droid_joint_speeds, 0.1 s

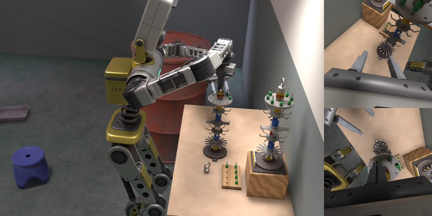R joints 120 6 -100 86 -60 86 1, 395 41 346, 0 0 -100, 97 -25 0, 2. L joints 39 68 -38 125 -86 58 -23, 405 158 248, 29 -67 -68, -92 -39 0, 56. Torso joints 426. Base. Camera 339 -1601 1205, -11 85 -52, 99 14 1

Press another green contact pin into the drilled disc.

[-0.10, 0.02, -0.07, 0.05, -0.09, -0.10, 0.01, 1.00, 0.01, -0.02, -0.01, -0.03, 0.00, 0.01, -0.02, 0.49, 0.000, 0.000, 0.000, 0.00]
